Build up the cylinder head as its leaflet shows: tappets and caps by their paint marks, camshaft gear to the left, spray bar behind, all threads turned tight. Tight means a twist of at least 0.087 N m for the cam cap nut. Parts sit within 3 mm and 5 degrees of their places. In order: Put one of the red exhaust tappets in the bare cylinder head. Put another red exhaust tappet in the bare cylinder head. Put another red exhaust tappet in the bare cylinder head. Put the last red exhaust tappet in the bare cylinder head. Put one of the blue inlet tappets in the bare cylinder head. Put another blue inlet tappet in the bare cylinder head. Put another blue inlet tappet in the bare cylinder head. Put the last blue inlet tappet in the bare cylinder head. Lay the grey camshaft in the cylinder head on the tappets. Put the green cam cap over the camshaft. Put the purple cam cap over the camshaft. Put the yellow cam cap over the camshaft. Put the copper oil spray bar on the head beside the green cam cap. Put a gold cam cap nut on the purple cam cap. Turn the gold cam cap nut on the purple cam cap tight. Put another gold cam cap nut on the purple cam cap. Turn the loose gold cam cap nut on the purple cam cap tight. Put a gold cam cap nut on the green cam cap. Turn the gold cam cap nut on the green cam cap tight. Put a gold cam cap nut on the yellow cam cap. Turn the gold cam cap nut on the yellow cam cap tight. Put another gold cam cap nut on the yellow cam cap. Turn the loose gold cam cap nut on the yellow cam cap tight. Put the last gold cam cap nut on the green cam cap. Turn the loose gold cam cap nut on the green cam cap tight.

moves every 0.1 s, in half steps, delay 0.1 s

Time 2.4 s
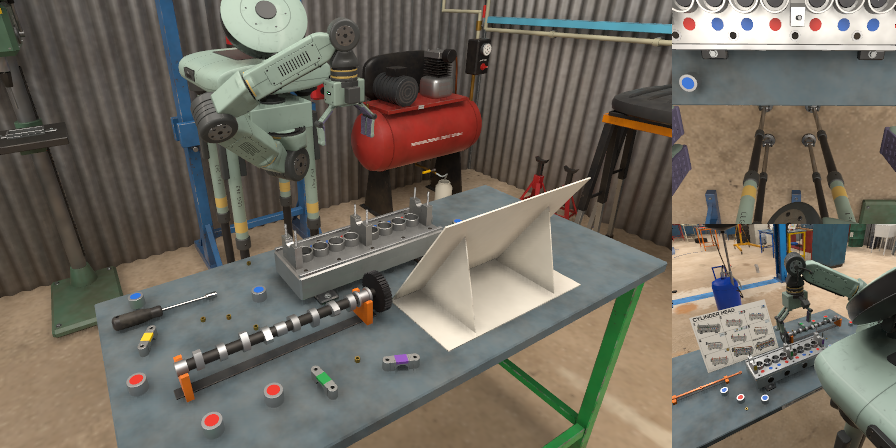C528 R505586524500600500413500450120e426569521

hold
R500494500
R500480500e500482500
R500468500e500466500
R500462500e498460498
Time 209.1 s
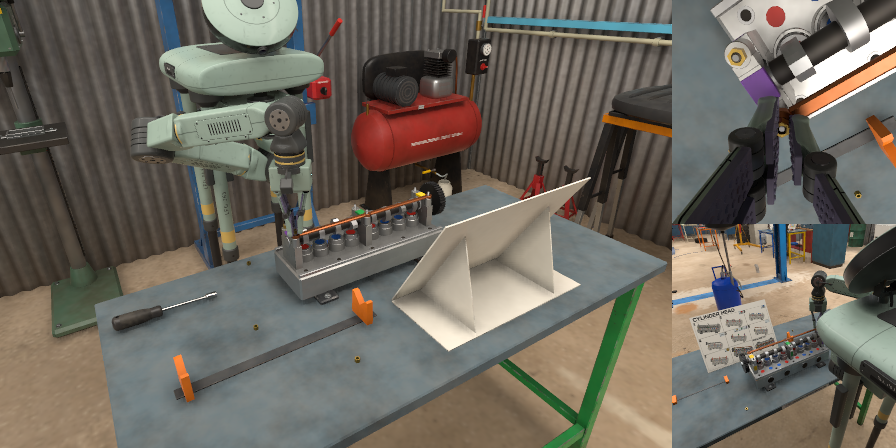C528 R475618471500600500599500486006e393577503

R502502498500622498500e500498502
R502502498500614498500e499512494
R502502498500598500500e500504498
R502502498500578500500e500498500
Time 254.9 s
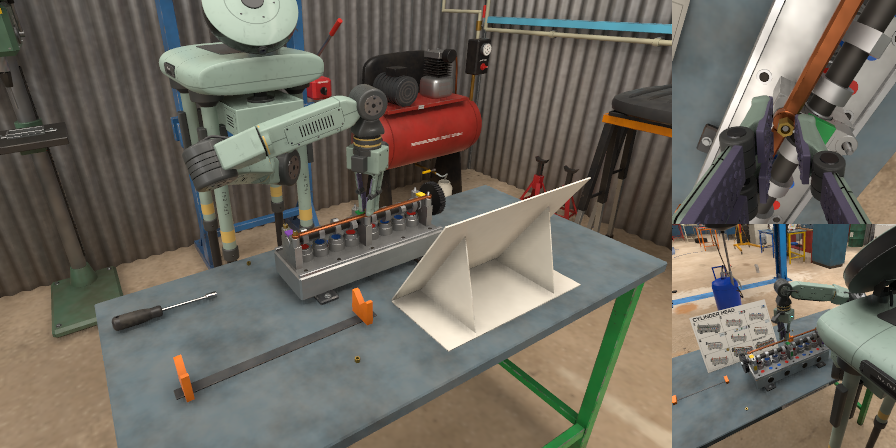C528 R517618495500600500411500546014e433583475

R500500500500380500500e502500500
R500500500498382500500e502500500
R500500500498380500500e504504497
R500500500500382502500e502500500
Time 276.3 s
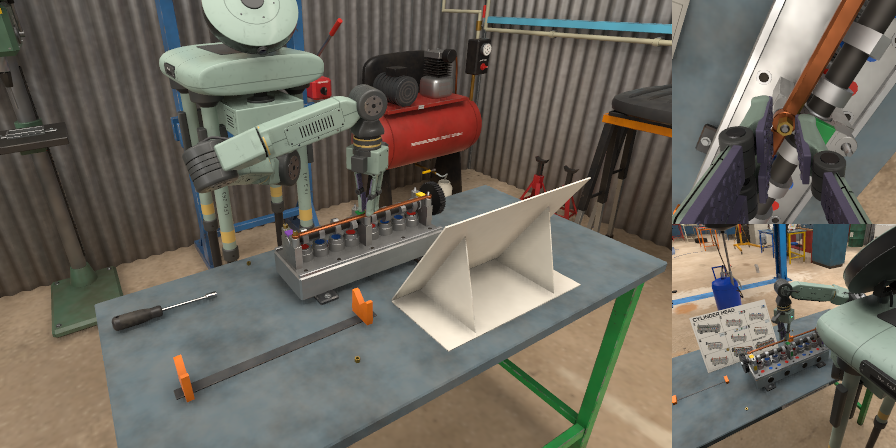C528 R517618495500600500411500545015e433583475

R500500500500382500500e502502500
R500500500500380500500e500500500
R500500500498380500500e502500500
R500500500498380500500e504504497
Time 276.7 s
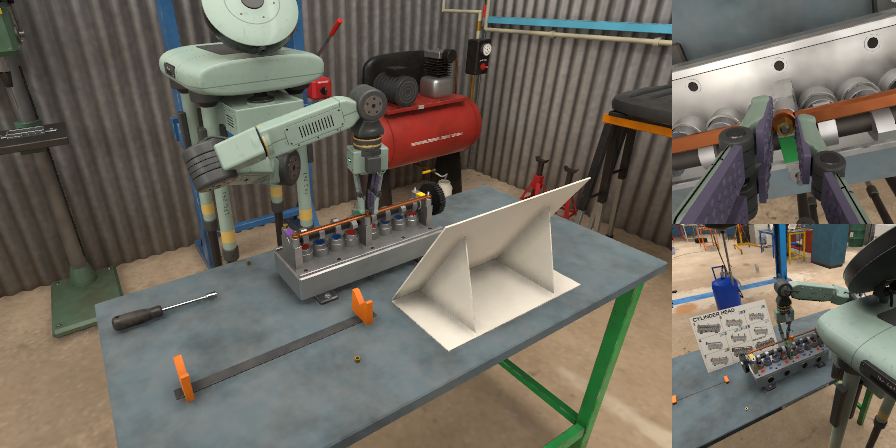C528 R517618495500600500408500462015e433583475

R500500500500386502500e498498500
R500500498500398502500e502504498
R500500498500424500500
R500500498500456500500
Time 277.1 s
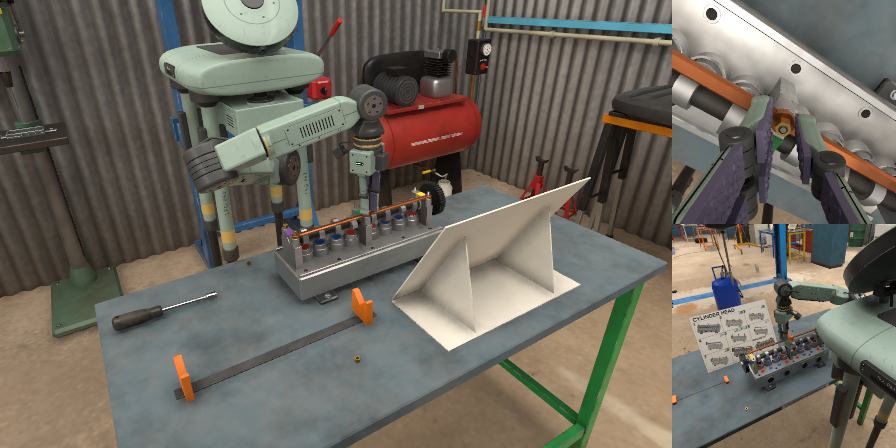C528 R517618495500600500460500408015e433583475

R500500500500484500500
hold
hold
R500500500500500500485
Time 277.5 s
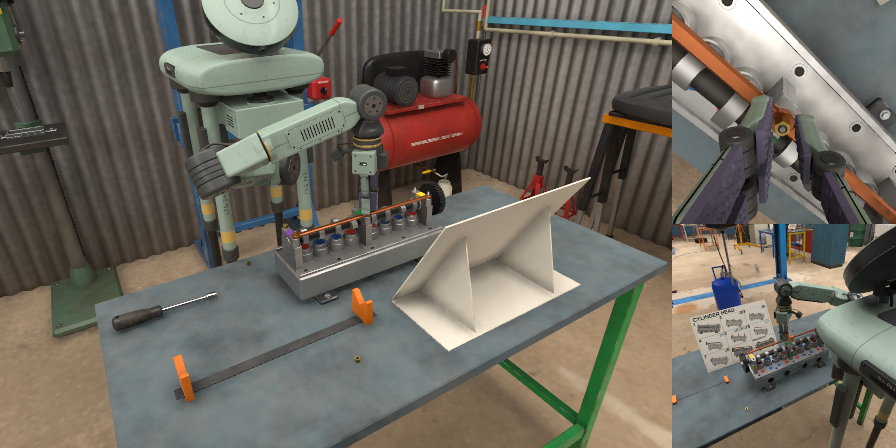C528 R517618495500600500472500404015e434586474

hold
hold
hold
hold
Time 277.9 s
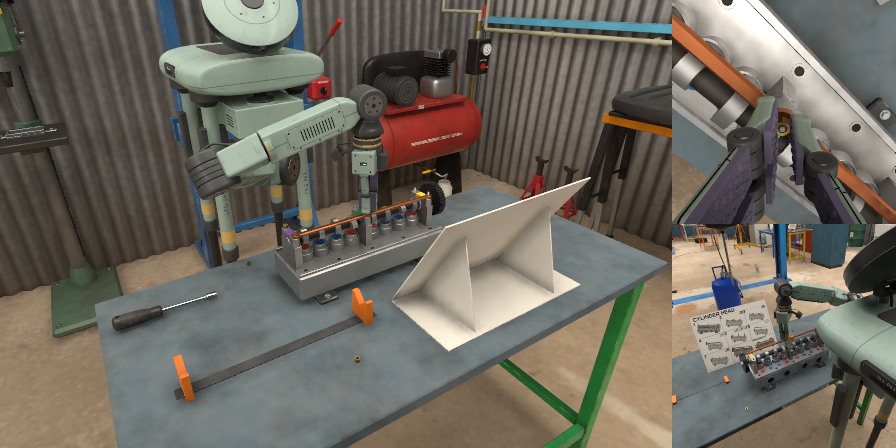C528 R517618495500600500472500404008e434586474

hold
hold
hold
R500500500500504500500
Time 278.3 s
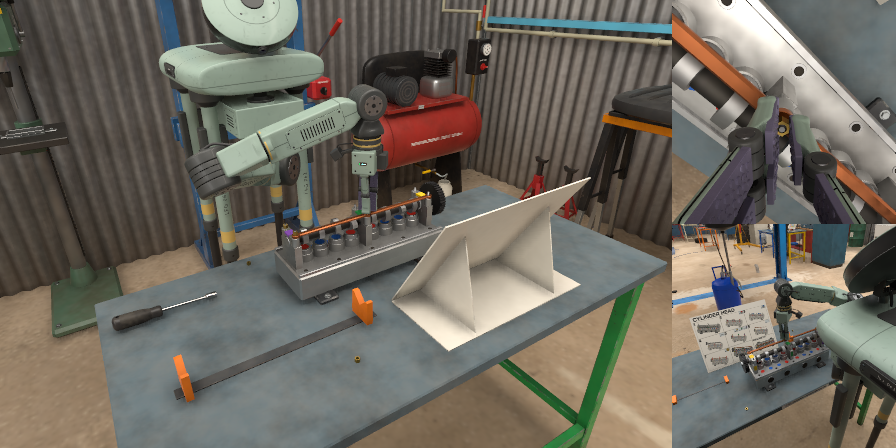C528 R517618495500600500472500404006e434586474

R500502500500528500500
R500504500500556500500
R500504500500584500500e478452524
R500504500500604500500
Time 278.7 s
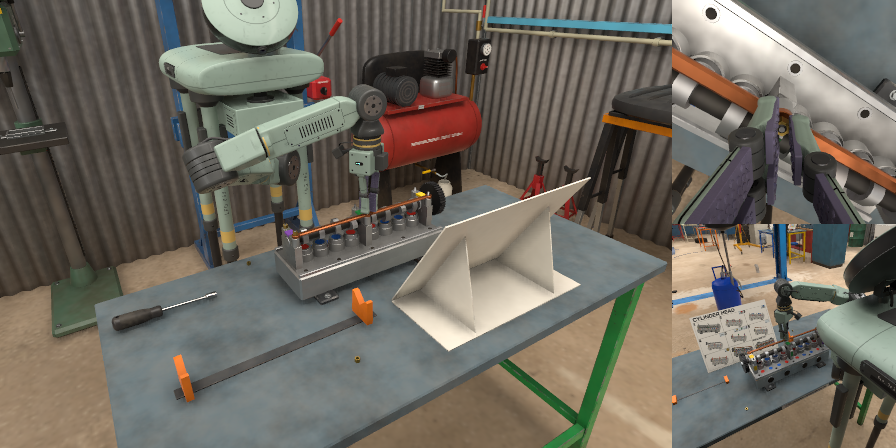C528 R516618495500600500448500415006e433584475

R500504500500614500500e482456526
R500504500500616500500e492480514
R500504500500618500500e497492505
R500504500500614500500e500504498
